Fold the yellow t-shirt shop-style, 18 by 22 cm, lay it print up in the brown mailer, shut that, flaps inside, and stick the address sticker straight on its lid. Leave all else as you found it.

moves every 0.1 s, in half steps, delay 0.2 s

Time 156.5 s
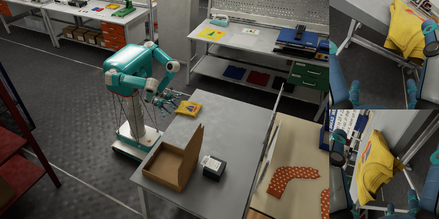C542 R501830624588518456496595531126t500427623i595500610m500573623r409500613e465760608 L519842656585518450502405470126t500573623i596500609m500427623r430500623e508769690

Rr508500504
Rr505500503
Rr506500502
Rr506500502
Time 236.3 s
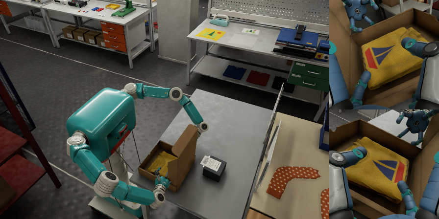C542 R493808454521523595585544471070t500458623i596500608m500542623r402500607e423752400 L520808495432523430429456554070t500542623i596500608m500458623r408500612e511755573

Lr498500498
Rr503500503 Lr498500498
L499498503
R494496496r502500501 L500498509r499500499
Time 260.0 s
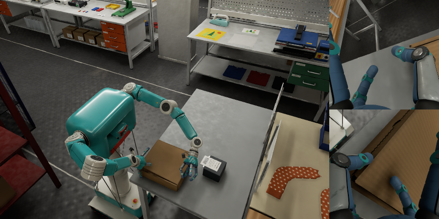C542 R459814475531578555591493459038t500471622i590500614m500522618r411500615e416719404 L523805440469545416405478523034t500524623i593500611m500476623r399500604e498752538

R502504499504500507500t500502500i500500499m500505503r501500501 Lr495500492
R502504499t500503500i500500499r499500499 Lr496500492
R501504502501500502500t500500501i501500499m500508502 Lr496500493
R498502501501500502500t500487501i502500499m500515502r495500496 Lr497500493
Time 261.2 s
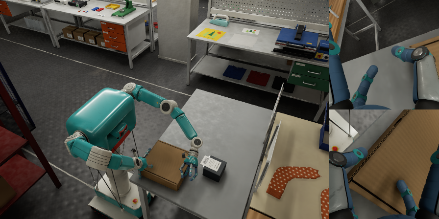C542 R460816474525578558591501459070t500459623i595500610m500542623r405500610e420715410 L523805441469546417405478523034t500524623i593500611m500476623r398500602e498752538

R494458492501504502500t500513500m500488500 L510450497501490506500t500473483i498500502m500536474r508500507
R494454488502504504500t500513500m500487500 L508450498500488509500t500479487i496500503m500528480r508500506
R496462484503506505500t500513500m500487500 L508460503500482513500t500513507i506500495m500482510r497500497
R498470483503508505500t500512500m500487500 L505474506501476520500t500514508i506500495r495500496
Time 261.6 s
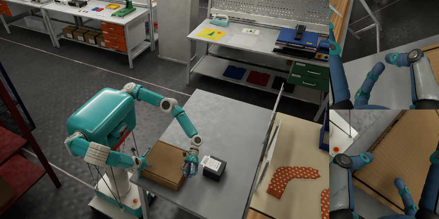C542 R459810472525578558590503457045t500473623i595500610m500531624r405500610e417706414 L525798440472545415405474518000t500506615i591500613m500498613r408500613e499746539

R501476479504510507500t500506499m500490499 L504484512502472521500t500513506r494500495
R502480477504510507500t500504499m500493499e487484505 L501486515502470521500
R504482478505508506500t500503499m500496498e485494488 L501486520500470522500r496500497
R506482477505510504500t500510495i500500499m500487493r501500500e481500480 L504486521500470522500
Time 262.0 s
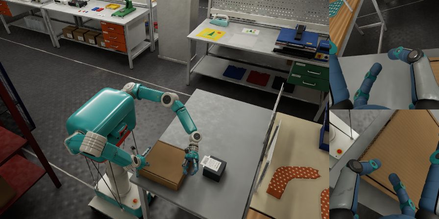C542 R459804468525578558587509452018t500486623i595500610m500517624r405500610e414699418 L526793441482542411408460500023t500519623i596500609m500482622r407500612e501738545

R507486478503510505500t500501500i502500498m500497499r499500499e483502480 L505488522502472521500
R509486478504510507500t500507496i500500499m500488494r500500499e484504481 L504490525502472521500
R511488477504508507500t500511493i499500501m500482489r501500501e487506484 L504492525502470521500
R511488477504508507500t500498501i503500497m500503502r497500497e488506486 L506494526502470521500r498500498
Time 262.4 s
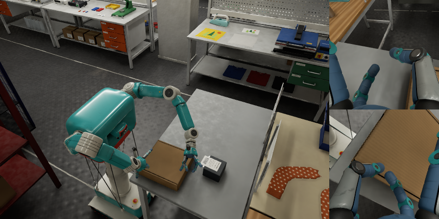C542 R461801463525577559583514446005t500491621i593500611m500510620r407500612e410699414 L528790446495541409418446481026t500520623i596500609m500480623r405500610e504734554

R511490478503510505500t500492504i503500497m500509506r497500497e492504488 L506492526502472521500
R512492480503510505500e495504489 L505494527500472522500
R512492480504510507500i503500497r497500497e497506490 L505496527500472522500
R512494483504510507500i506500495e498506492 L506498526502472521500
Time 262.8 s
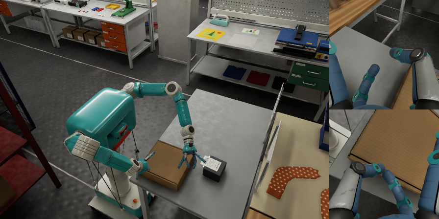C542 R463799458526577559578519441007t500489622i592500612m500510621r408500612e408700411 L530789451508542410435434464027t500520623i596500609m500480623r405500610e508737564

R512494483505510506500e499506494 L508496525502470521500
R512494483505510506500i503500497e500506496 L508496525502470521500
R512494485503508505500i502500498e499506494 L509496527501470520500
R514496484503508505500 L509498527499470521500
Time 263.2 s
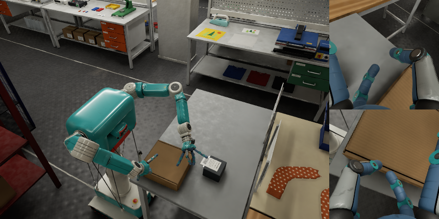C542 R466798454526576560572526436013t500487623i595500609m500513623r409500613e408702410 L532790457520545413457425451027t500520623i596500609m500480623r405500610e511748573

R514496484504510507500i503500497 L512500528500472522500
R514496484504510507500 L512502528502472521500
R514494484505510506500e501508493 L510502529502470521500
R514496484505510506500i502500498e500510491 L511504530502470521500
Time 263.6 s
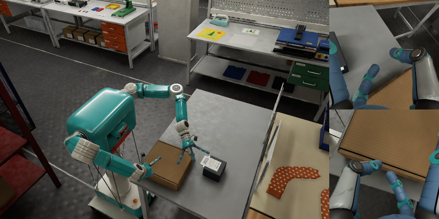C542 R470798450526576560566531432013t500487623i594500610m500513623r409500613e409702410 L535790463531550419481420443027t500520623i596500609m500480623r405500610e511753578

R514496484503510505500e504508495 L510502529502472521500
R515496486503510505500e506506499 L513504529502472521500
R516496487504510507500e506508499 L514506531500470522500
R516498487504508507500 L513508529502470521500
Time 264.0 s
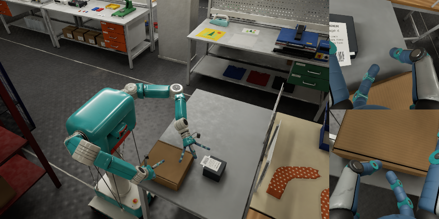C542 R473797447527575560560536428013t500487623i594500611m500513623r409500613e409704409 L538792469539557427507420441027t500520623i596500609m500480623r405500610e511754580

R516496487504508507500i502500498 L515506530502470521500
R517496489504510507500 L515508530502470521500
R517496489503510505500 L517514529502472521500
R517498489505510504500i502500498 L519522528502472521500
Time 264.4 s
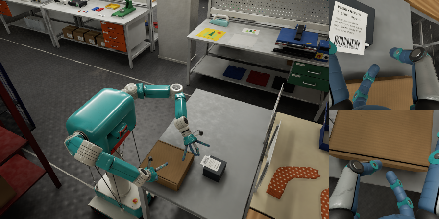C542 R477797444527575560553541426013t500487623i593500611m500513623r409500613e412706410 L541794476544564437533423445027t500520623i596500609m500480623r405500610e511755582

R517498489505510504500 L520528526501472520500
R516498492503508505500e508510498 L521528523500474518500
R512498494503506505500i502500498 L519524520501480515500
R508496494502506504500 L514520515501484511500
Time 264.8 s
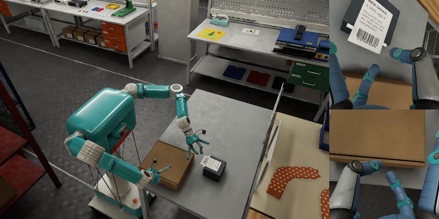C542 R481797441529574561545545423013t500487623i592500612m500513623r409500613e414707410 L546800482545572447556431454027t500520623i596500609m500480623r405500610e511758582

R504496495501504502500i502500498 L507512510501490506500
Ri502500498
Ri502500498
hold
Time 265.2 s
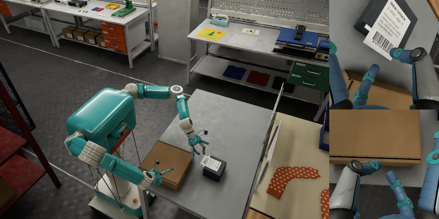C542 R483797440528574561541547422013t500487623i591500613m500513623r409500613e414708410 L549804485545575452565436460027t500520623i596500609m500480623r405500610e511759582

hold
Ri504500497
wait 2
Ri503500497 L498494501
Ri503500497
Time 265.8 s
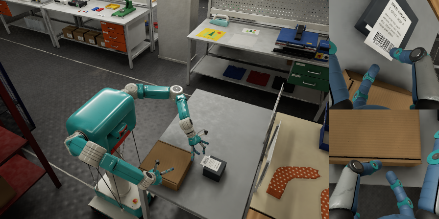C542 R483797440529574561542547422013t500487623i592500612m500513623r409500613e414708410 L549804485545575452565436460027t500520623i596500609m500480623r405500610e511759582

Ri503500497 L498496501
hold
L499500498
L499502498
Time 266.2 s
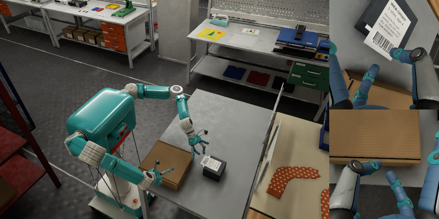C542 R483797440529574561542547422013t500487623i593500612m500513623r409500613e414708410 L549804485545575452565436460027t500520623i596500609m500480623r405500610e511759582

L500506496
L501512493
L502516490
L503518492500502500500
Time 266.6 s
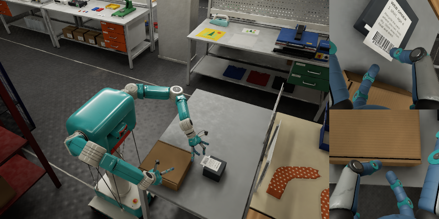C542 R483797440529574561542547422013t500487623i593500611m500513623r409500613e414708410 L549806484545575452565436460027t500520623i596500609m500480623r405500610e511760580

L503518492
L503518492
L504518494
L504518494
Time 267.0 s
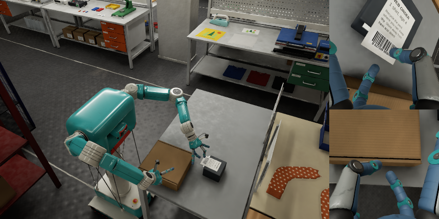C542 R483797440529574561542547422013t500487623i593500611m500513623r409500613e414708410 L550810481544575452565436459027t500520623i596500609m500480623r405500610e511763578

L505516493
L510510493
L512506492
L512502492
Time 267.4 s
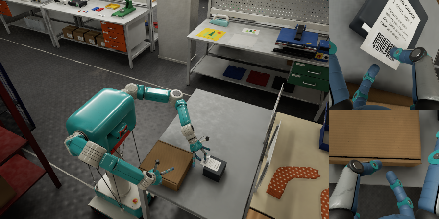C542 R483797440529574561542547422013t500487623i593500611m500513623r409500613e414708410 L552814480545576452565436459027t500520623i596500609m500480623r405500610e510765576

L509498495
L504496498
hold
hold
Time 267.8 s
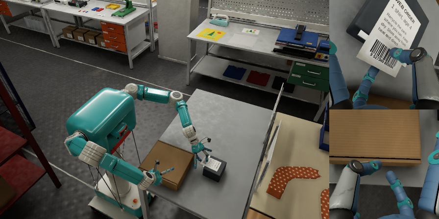C542 R483797440529574561542547422013t500487623i593500611m500513623r409500613e414708410 L554815479545576452565436459027t500520623i596500609m500480623r405500610e510766574

Lt500498500m500502500r499500499
Lt500496500m500505500
Lt500496500
Lt500496500m500505500r498500498
Lt500496500m500505500
Lt500496500m500505500
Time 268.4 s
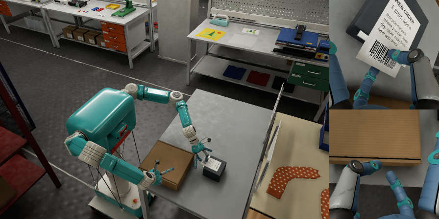C542 R483797440529574561542547422013t500487623i593500611m500513623r409500613e414708410 L554815479545575452565436459018t500516623i596500609m500484623r406500610e510766574

Lt500496500m500505500
Lt500496500m500505500
Lt500495500m500506500
Lt500501500m500506500
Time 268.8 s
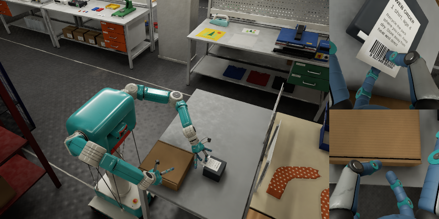C542 R483797440529574561542547422013t500487623i593500611m500513623r409500613e414708410 L554815479545575452565436459009t500512623i596500609m500490623r406500611e510766574

hold
Lt500494497m500508495r498500498
Lt500490496i498500502m500510493r501500500
Lt500490496i496500503m500509494r502500502
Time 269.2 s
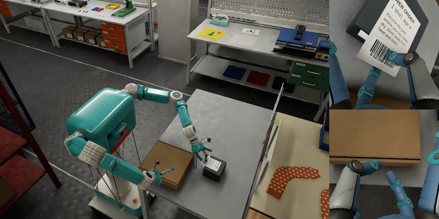C542 R483797440529574561542547422013t500487623i593500611m500513623r409500613e414708410 L554815479545575452565436459006t500512623i596500609m500493624r406500611e510766574

Lt500491496i495500504r502500502
L496500502t500490495i496500503m500508495r501500501
L496500505i495500504m500510494r502500501
L496498505t500489494i495500504m500511494r502500502
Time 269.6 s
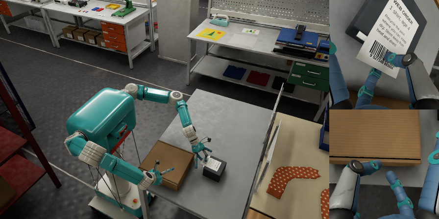C542 R483797440529574561542547422013t500487623i593500611m500513623r409500613e414708410 L554814478545575452564435459001t500510623i591500613m500495622r409500613e510765574

L496498505t500488493i494500504m500512492r502500502
L496498505t500487492m500512492r505500503
L496498505t500486492i497500502m500513491r503500502
Li496500502m500514491
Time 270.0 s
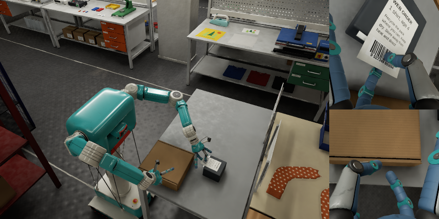C542 R483797440529574561542547422013t500487623i593500611m500513623r409500613e414708410 L554814479545575451564435459000t500509623i585500617m500496622r412500616e510765574

Lt500486492i495500503r499500499
hold
Li496500502
Lr497500498
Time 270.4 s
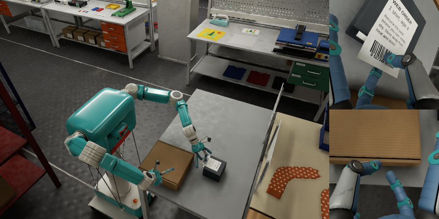C542 R483797440529574561542547422013t500487623i593500611m500513623r409500613e414708410 L554814479545575451564435459000t500508623i581500620m500496622r418500619e510765574

hold
Li498500501
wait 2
L497496504
L499494503
L501490502
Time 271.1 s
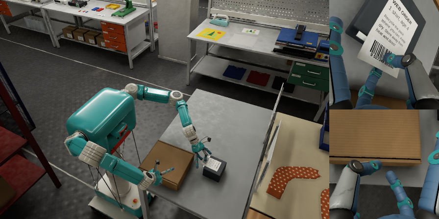C542 R483797440529574561542547422013t500487623i593500611m500513623r409500613e414708410 L554814479545575451564435459000t500508622i577500621m500496622r418500619e510765574

L501486502
L503482501
L503480501
L503480501
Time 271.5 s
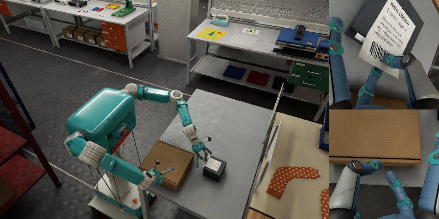C542 R483797440529574561541547422013t500487623i593500611m500513623r409500613e414708410 L554812478545575452565436459000t500506622i577500622m500497622r418500619e510764574

L504480500
L504480498
L504480498
L504482500
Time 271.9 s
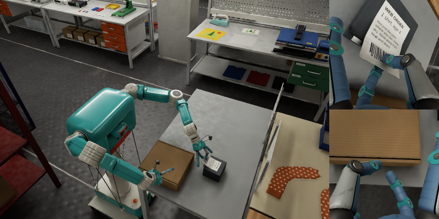C542 R483797440529574561542547422013t500487623i593500611m500513623r409500613e414708410 L555808478544575452565436459000t500506622i577500622m500497621r418500619e510762573

L502484499
L500488500
hold
hold
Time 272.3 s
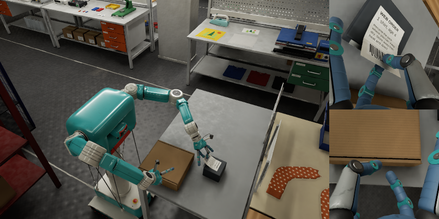C542 R483797440529574561542547422013t500487623i593500611m500513623r409500613e414708410 L556806478545576452565436459000t500506622i577500622m500497621r417500619e510761572

hold
L499492498
L501486497
L504480498
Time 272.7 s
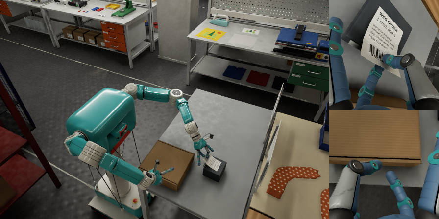C542 R483797440529574561542547422013t500487623i593500611m500513623r409500613e414708410 L556805478545575452565436459000t500506622i577500622m500497621r417500619e510761572

L505478497
L507476496
L506474495
L504474495
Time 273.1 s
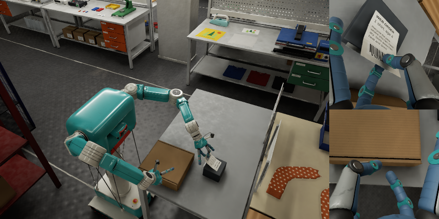C542 R483797440529574561542547422013t500487623i593500611m500513623r409500613e414708410 L558802477545575452565436459000t500506622i577500622m500497621r417500619e510759571

L504474495
L504474498
L502474499
L500474500
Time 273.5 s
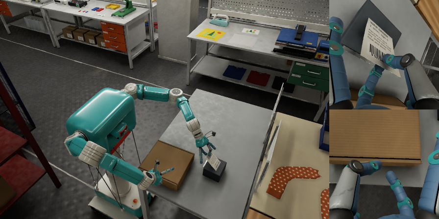C542 R483797440529574561542547422013t500487623i593500611m500513623r409500613e414708410 L559797476545575452565436459000t500506622i577500622m500497621r417500619e510756570

L498476501
L496480505
L494484505
hold
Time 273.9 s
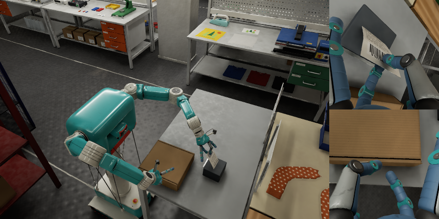C542 R483797440529574561542547422013t500487623i593500611m500513623r409500613e414708410 L559792476545575452565436459000t500506622i577500622m500497621r417500619e510754570

hold
Lt500488492i499500500m500512492
hold
Rt500505500i501500499m500496500r498500499
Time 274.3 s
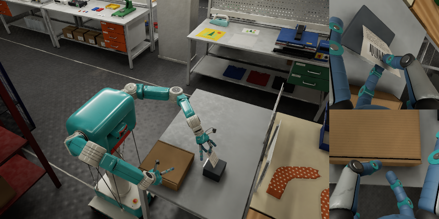C542 R483797440529574561542547422013t500487623i593500611m500513623r409500613e414708410 L559791476545575452565436459000t500506622i576500622m500497621r417500619e510754570

Ri493500506r507500505
Rm500496500
Ri485500510r519500511
Ri480500510r520500510
Ri480500510r520500509
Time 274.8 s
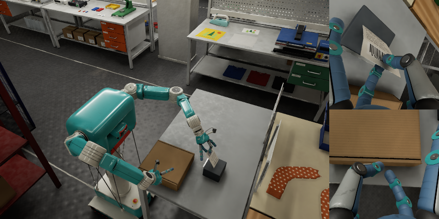C542 R483797440529574561542547422005t500491623i586500617m500509623r414500617e414708410 L559791476545575452565436459000t500506622i576500622m500497621r417500619e510754570

Ri479500508r521500507
Ri479500506r521500505
Ri478500504r522500504
Ri478500503r522500502
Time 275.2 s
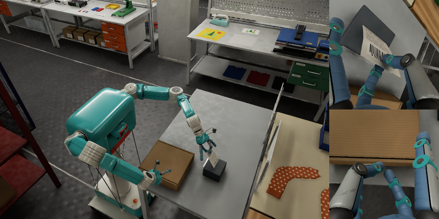C542 R483797440529574561542547422004t500492623i562500629m500509623r438500628e414708410 L559791476545575452565436459000t500506622i576500622m500497621r417500619e510754570

Ri478500501r522500500
Ri478500499r522500498
Ri482500498r521500497
Ri487500498r521500495 L496496500
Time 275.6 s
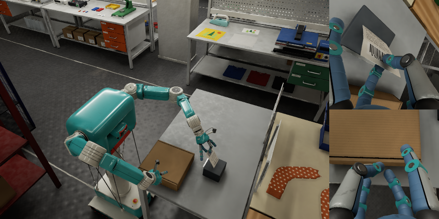C542 R483797440529574561542547422004t500491623i536500632m500509623r464500630e414708410 L559791476545575452565436459000t500506622i576500622m500497621r417500619e510754570

Ri490500497r518500494 L483496502
Ri492500497 L469496505499498498500
Ri494500497 L454496506
Ri494500497 L443498507497498499500e503492519
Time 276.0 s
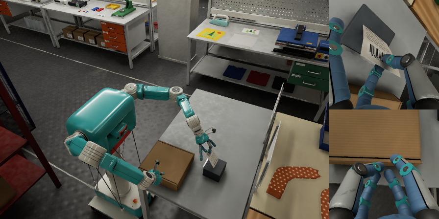C542 R483797440529574561542547422004t500492623i519500630m500509623r487500625e414708410 L557791476545575452565436459000t500506622i576500622m500497621r417500619e511753572

Ri494500496 L434498507
Ri494500496 L429496507499498498500
L427496506498498496500
L427498506498498496500
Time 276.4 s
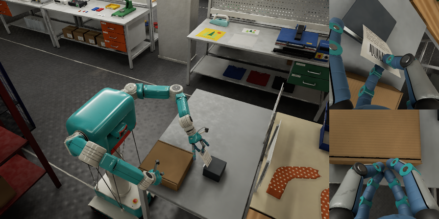C542 R483797440528574561542547422004t500492623i511500625m500509623r490500623e414708410 L544791477546574451565434461000t500506622i576500622m500497621r417500619e511752576

L426498504499498498500
L428498503499498498500t500487491m500512493
L427498501499498498500
L426500500498498496500
